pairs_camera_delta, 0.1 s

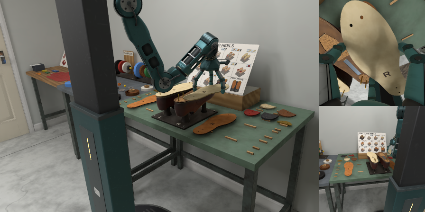R 248 -89 1210, 5 94 35, -30 35 -89, 133, tips 0 -75 153, 65 38 152, -64 37 152. Base. Camera 553, -6 -93 -35

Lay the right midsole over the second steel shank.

position x=-12 y=-13 z=+37 rotation rx=-0.1 ry=+0.0 rz=+0.0 grip=-15 thumb thumb_x=+1 thumb_y=+4 thumb_z=+0 index index_x=-8 index_y=-8 index_z=+2 middle middle_x=+6 middle_y=-1 middle_z=+1 | base forward=+0 left=+0 turn_left=+0.0
